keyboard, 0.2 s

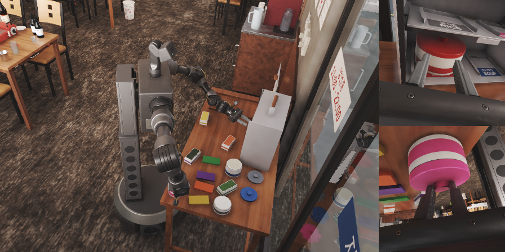R 23 1343 1043, -7 71 70, -99 0 -10, 24. L 485 1315 1564, 79 15 -60, -60 0 -80, 40. Base. Camera 1411, 4 66 75, 100 -7 0

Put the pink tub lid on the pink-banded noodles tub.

R> a1 f7 x23
